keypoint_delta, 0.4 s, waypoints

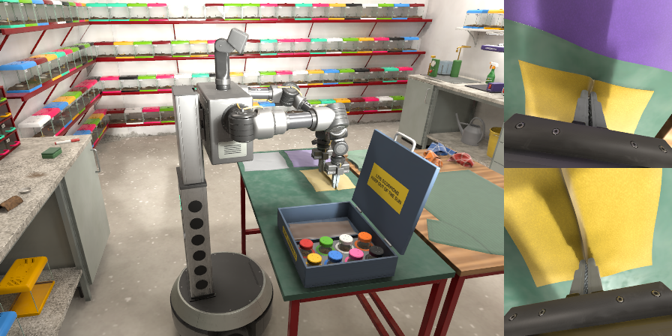R 413 786 1499, 0 100 0, 98 0 18, 2. L 379 786 1683, 0 100 0, 98 0 19, 2. Base. Camera 799, 0 42 91, 100 0 0

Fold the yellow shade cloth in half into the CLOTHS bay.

R501481500505501501496501500 L501481500494501499503501501 B500500500
